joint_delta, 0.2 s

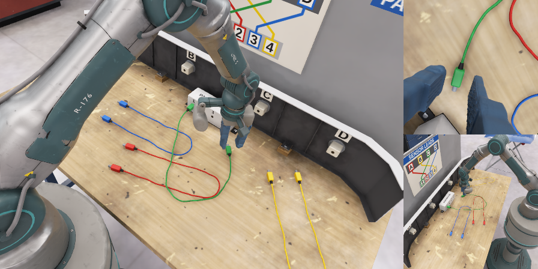R joints 10 48 98 1 34 -53, 595 -104 876, 0 1 -100, -67 74 0, 33. Torso joints 243. Base. Camera 27 -359 1594, 57 35 -75, 60 -80 9

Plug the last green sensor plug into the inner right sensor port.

R505512497496488483500 B500500500
